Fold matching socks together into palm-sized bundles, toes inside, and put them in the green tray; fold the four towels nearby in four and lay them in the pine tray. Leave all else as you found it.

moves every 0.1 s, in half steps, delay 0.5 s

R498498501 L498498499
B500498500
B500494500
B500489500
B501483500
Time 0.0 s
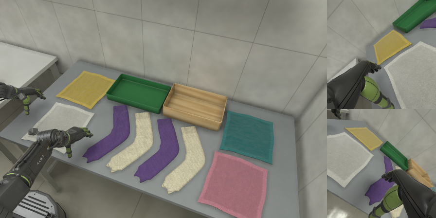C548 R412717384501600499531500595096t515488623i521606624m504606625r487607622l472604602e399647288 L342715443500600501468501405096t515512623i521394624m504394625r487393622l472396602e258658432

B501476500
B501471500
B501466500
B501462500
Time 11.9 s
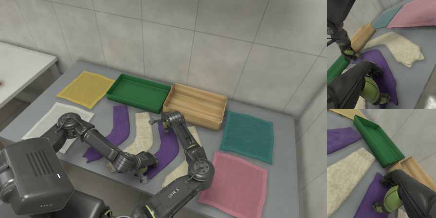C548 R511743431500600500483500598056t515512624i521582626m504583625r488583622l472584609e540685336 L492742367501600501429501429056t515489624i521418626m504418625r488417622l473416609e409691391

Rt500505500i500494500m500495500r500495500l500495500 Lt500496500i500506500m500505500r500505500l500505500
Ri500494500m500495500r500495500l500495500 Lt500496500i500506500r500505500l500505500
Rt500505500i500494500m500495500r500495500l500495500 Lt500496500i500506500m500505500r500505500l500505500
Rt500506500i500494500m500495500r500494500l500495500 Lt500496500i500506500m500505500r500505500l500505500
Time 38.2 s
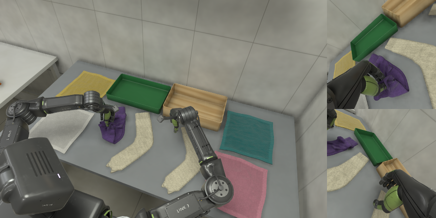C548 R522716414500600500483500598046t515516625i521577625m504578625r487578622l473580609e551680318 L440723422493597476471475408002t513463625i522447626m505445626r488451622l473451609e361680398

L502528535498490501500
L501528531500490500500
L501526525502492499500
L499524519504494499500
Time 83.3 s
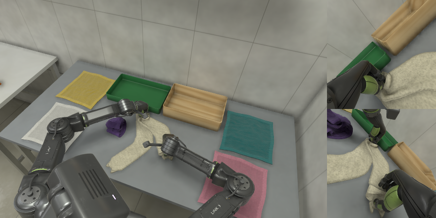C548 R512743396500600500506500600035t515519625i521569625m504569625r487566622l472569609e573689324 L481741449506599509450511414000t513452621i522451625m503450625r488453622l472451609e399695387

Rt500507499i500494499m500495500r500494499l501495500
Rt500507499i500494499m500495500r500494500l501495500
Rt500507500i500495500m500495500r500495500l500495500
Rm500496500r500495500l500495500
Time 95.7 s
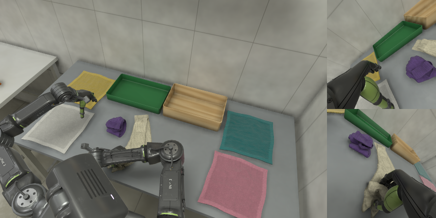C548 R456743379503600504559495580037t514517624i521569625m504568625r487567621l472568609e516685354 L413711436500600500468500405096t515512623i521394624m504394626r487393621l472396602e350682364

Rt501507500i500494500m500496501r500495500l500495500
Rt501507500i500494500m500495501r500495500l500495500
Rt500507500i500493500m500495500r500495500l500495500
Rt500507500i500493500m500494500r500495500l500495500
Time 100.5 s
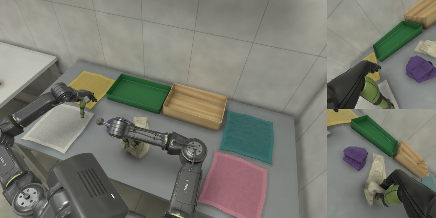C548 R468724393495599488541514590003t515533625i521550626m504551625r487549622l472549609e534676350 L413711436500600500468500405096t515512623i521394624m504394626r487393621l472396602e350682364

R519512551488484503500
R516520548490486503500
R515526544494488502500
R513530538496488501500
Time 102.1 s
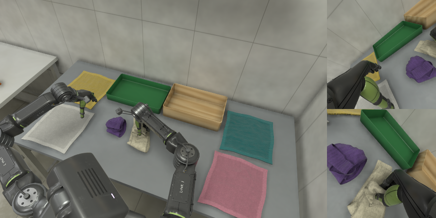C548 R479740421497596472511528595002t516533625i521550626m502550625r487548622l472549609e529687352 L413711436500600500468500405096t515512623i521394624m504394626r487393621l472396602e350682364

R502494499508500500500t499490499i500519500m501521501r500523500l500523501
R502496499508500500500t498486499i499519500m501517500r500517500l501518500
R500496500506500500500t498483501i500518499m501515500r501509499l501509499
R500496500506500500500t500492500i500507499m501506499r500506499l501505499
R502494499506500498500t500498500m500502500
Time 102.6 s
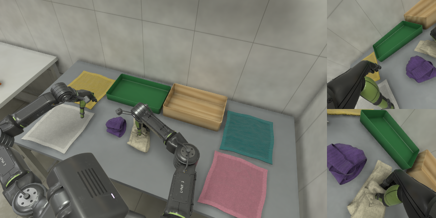C548 R479740421497596474511527596003t516533625i521552626m503552625r487550622l471552610e529687352 L413711436500600500468500405096t515512623i521394624m504394626r487393621l472396602e350682364

R502494499508500498500i500499500
R502494499508500500500t500501500r500501500
R502496499506500500500
Ri500499500
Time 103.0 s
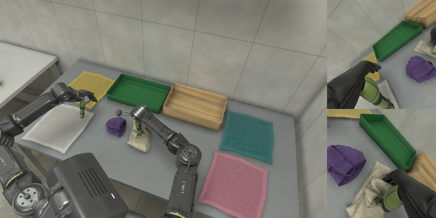C548 R479740422497598479511521597037t514521624i521573626m504572625r488569622l472572610e531687352 L413711436500600500468500405096t515512623i521394624m504394626r487393621l472396602e350682364

hold
hold
hold
hold
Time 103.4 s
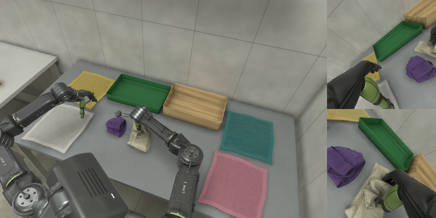C548 R479739423498599484511516598038t515520624i521573625m504573625r487573621l472574610e533686351 L413711436500600500468500405096t515512623i521394624m504394626r487393621l472396602e350682364

R501482498504498499500t500495500i500505500m500505500r500505500l500506500
R501468498506496500500
R500456500510496499500
R501450504512494499500
R499452519513490501500e498474501
R498462536513486501500
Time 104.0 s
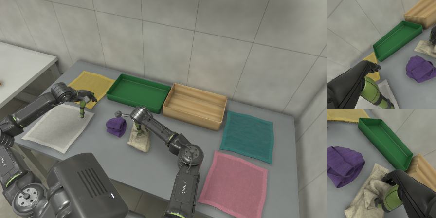C548 R479739423498599485511515598037t515521624i521572625m504573625r487573621l472575610e533687351 L413711436500600500468500405096t515512623i521394624m504394626r487393621l472396602e350682364

R494476545510484499500
R494488545508486500500
R493498541506488500500
R494506537502490501500
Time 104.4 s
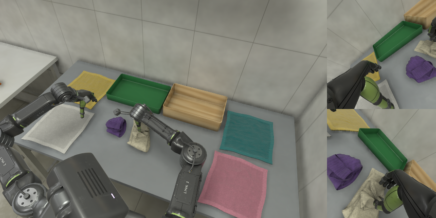C548 R479729424500600493507507600046t515516624i521577625m504578625r487578621l472580610e535683351 L413711436500600500468500405096t515512623i521394624m504394626r487393621l472396602e350682364

R494512531500492500500
R496512522502494499500
R499506511
hold
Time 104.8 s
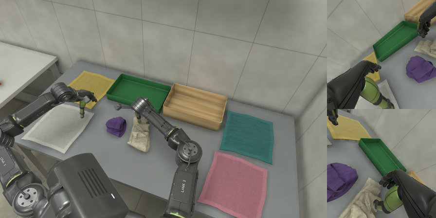C548 R477726435500600499496501600047t515516624i521577625m504578625r487578621l472580610e531681352 L413711436500600500468500405096t515512623i521394624m504394626r487393621l472396602e350682364

R501498498
hold
R501500498t500505500i500495500m500495500r500495500l500497500
R501510502498500501500
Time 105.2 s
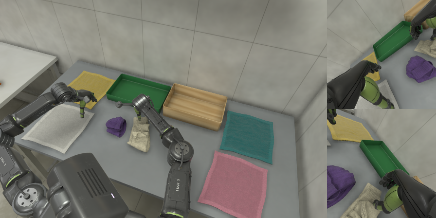C548 R476728441500600500490500599047t515516624i521577625m504578625r487578621l472580610e523683353 L413711436500600500468500405096t515512623i521394624m504394626r487393621l472396602e350682364

R500522508496500501500t500505500m500495500r500495500l500497500
R498530509496500501500t501500500i500501500m500499500r500497500l501495500
R500534506498500499500t501508499i500496500m500498500
R501534502498500499500t500502500i500498500
R501532498t500508499i500495500m500497500
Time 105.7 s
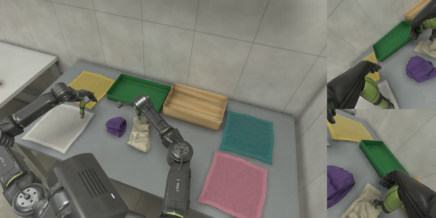C548 R476729442500600500490500599043t515518624i521575625m504575625r487576621l472579610e523683353 L413711436500600500468500405096t515512623i521394624m504394626r487393621l472396602e350682364

R503526495t499498501i500501500m500499500
R504524493i500501500
R502518491m500501500
R502512493
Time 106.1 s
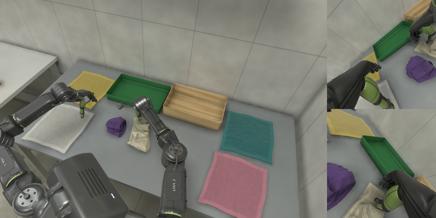C548 R476736443500600497490503599034t516523624i521572625m504572625r487572621l473574610e518687354 L413711436500600500468500405096t515512623i521394624m504394626r487393621l472396602e350682364

R500506494
Rt500499500
hold
hold
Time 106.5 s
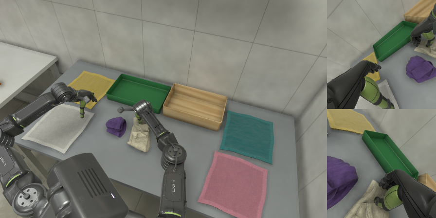C548 R476742443501600496490504599032t515524624i521571625m504570625r487571621l473573610e518690354 L413711436500600500468500405096t515512623i521394624m504394626r487393621l472396602e350682364

Rt500505500i500496500m500495500r500495500l500496500
hold
Ri500496500r500495500
Rt500505500i500496500m500495500r500495500l500495500
Ri500496500m500495500r500495500l500495500
Rt501505500i500496500r500495500l500495500
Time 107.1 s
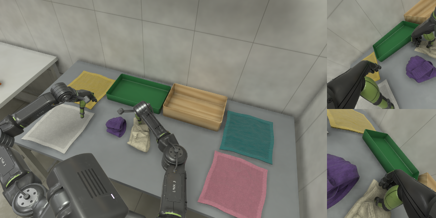C548 R476743442501600497490503599032t515524624i521571625m504571625r487571621l473573610e518691354 L413711436500600500468500405096t515512623i521394624m504394626r487393621l472396602e350682364

Rt501505500i500496500m500495500r500495500l500494500
Rt501505500i500496500m500495500r500495500l500494500
Rt500505500i500496500m500495500r500495500l500494500
Rt500506500i500496500m500495500r500495500l500494499
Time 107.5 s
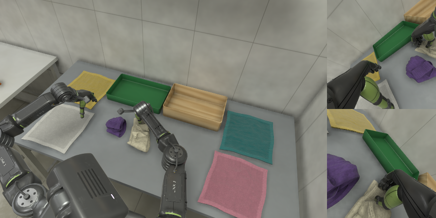C548 R476743442500600497490503599023t514528624i521567625m504565625r487566621l473569610e518691354 L413711436500600500468500405096t515512623i521394624m504394626r487393621l472396602e350682364

Rt500506499i500496500m500495500r500495500l500494499
Rt500507499i500495500m500495500r500495500l500494500
Rt500507499i500495500m500494500r500495500
Rt500502500i500495500m500494500r500495500l500495500
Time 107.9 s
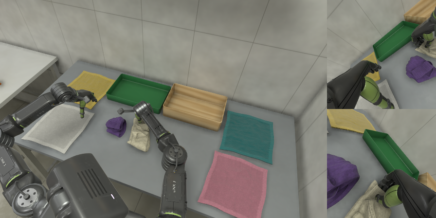C548 R476743442500600496490504599014t515532625i521562625m504559625r487559621l473561610e518691354 L413711436500600500468500405096t515512623i521394624m504394626r487393621l472396602e350682364

Ri500494500m500493499r500495500
Rt501501499i500494499
Ri500493498
Rt501512497m501496498
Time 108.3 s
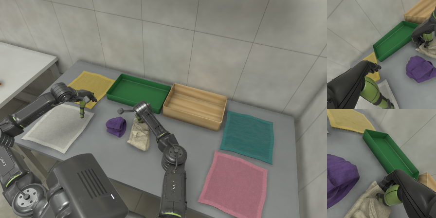C548 R476743442500600496490504599006t515535625i521557625m504555626r487553622l472554609e518691354 L413711436500600500468500405096t515512623i521394624m504394626r487393621l472396602e350682364

Rt503525491i499490495m501493496
Rt505536484i498484492m501490494
Rt505537482i498482491m501489494
hold
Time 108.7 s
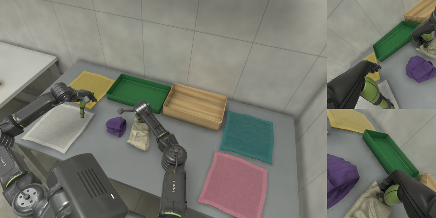C548 R476743443500600497490503599001t514535625i521552626m503550626r487548622l472549609e518691354 L413711436500600500468500405096t515512623i521394624m504394626r487393621l472396602e350682364

hold
hold
hold
hold
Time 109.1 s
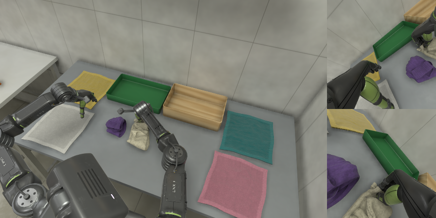C548 R476743442501600496490504599000t515538625i521552626m503549626r487547622l472549609e518691354 L413711436500600500468500405096t515512623i521394624m504394626r487393621l472396602e350682364

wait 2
R501494498
R503482495502502499500
R502470493504502501500i498480491e515482500
R504462491504502501500e516478499
R502460487504502501500e518476499
R501462483506502500500e524480497
R501462481511504501500
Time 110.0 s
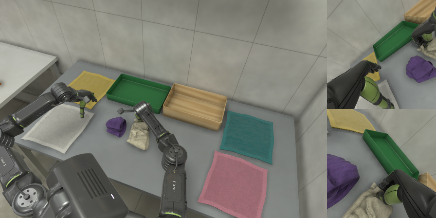C548 R476743442501600496490504599000t515539624i521552626m502548625r487547622l472549609e518691354 L413711436500600500468500405096t515512623i521394624m504394626r487393621l472396602e350682364

R501464475513504501500 L501496498
R502468470515504500500
R503472466515504502500
R501476466513504502500
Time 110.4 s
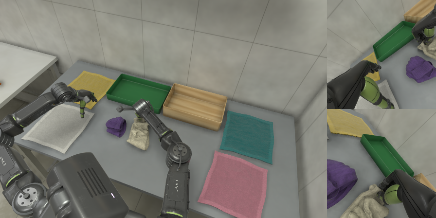C548 R476736441500600499492501600000t514540624i521553626m502547625r487547622l472549609e523687353 L413711436500600500468500405096t515512623i521394624m504394626r487393621l472396602e350682364

R501480468511504501500
R501488481
hold
R499498498
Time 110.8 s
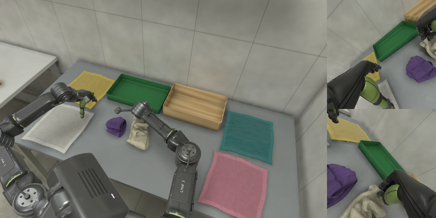C548 R476729437500600509494491599000t514540624i521553626m502547625r487547622l472549609e532683352 L413711436500600500468500405096t515512623i521394624m504394626r487393621l472396602e350682364

hold
hold
hold
R503492480506502500500
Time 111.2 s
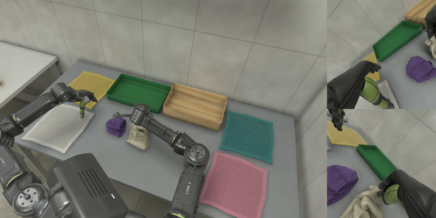C548 R476725432500598517497483598000t514540624i521553626m502547625r487547622l472549609e538682350 L413711436500600500468500405096t515512623i521394624m504394626r487393621l472396602e350682364

R504488463513506501500
R506488455515510500500
R505492453515510500500
R505496453512510499500
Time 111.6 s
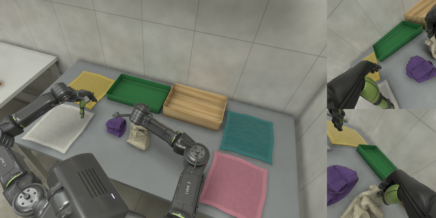C548 R476725432500599517497483599000t514540624i521553626m502547625r487547622l472549609e538682350 L413711436500600500468500405096t515512623i521394624m504394626r487393621l472396602e350682364

R505500453510510499500e513500494
R504506455508508500500e511498495
R503512458508508498500
R503518458506508498500
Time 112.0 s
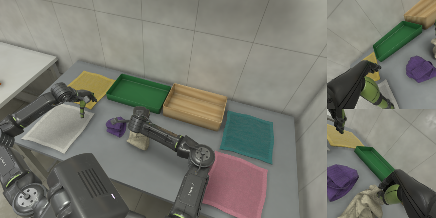C548 R477723425500597526502474597000t514540624i521553626m502547625r487547622l472549609e542682348 L413711436500600500468500405096t515512623i521394624m504394626r487393621l472396602e350682364

R501520460506508498500
R503526466504508499500
R499530469502506499500
R499530475500504500500
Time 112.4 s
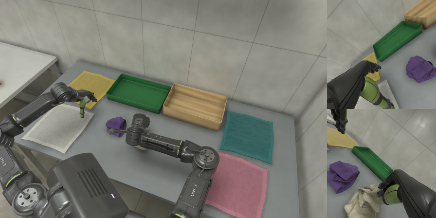C548 R477724416503594533509466594000t514540624i520553626m502547625r487547622l472549609e546682346 L413711436500600500468500405096t515512623i521394624m504394626r487393621l472396602e349682364

R499530482500504500500
R498526486
R499520490500502500500
hold
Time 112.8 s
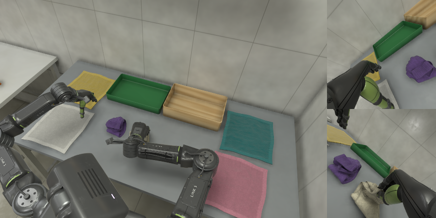C548 R478729408506593537514463592000t514540624i521553626m502547625r487547622l472549609e546686346 L413711436500600500468500405096t515512623i521394624m504394626r487393621l472396602e350682364

R501502498
hold
hold
hold
